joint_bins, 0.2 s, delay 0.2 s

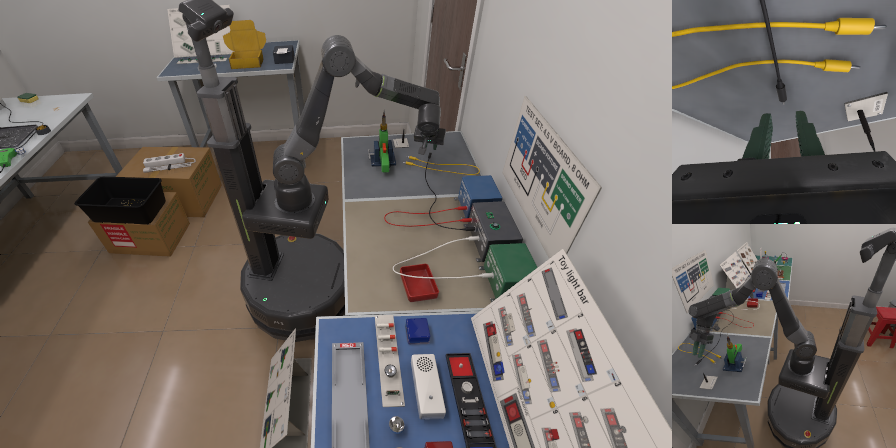R joints -19 36 77 38 57 -82, 576 240 859, 8 57 -82, -99 13 0, 26. Torso joints 304. Base. Camera 562 -1129 1699, -21 70 -68, 97 23 -6

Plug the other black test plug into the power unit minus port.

128 133 129 131 125 122 61 128 128 128 128
